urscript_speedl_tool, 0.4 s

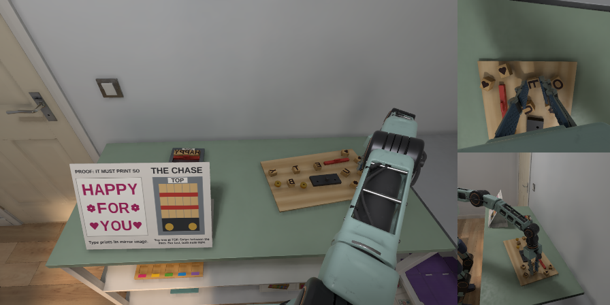R 573 720 619, 8 99 11, 44 6 -90, 29. Base. Camera 1567, 0 71 71, 100 0 0

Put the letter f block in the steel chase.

speedl(in_tool([0.003, -0.007, -0.062, 0.00, 0.00, 0.00]), a=5)
rq_move(212)
set_base([0.000, 0.000, 0.000])
